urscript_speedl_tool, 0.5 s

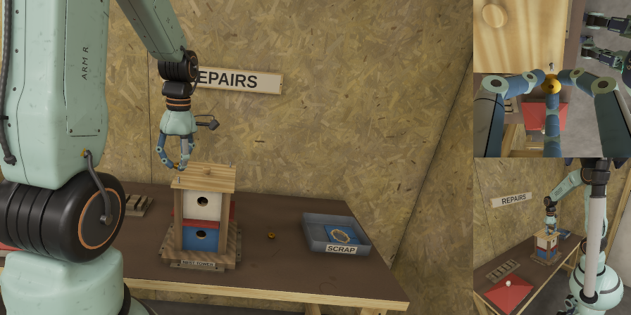R -129 303 677, 1 100 0, -50 0 -87, 20, tips 0 -18 146, 14 8 146, -17 10 146. Base. Camera 610, 3 37 93, 100 -9 0

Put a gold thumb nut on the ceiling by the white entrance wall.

speedl(in_tool([0.001, -0.001, 0.024, 0.00, 0.00, 0.00]), a=5)
rq_move(246)
set_thumb([0.000, 0.000, 0.000])
set_index([0.000, 0.000, 0.000])
set_middle([0.000, 0.000, 0.000])
set_base([0.000, 0.000, 0.000])
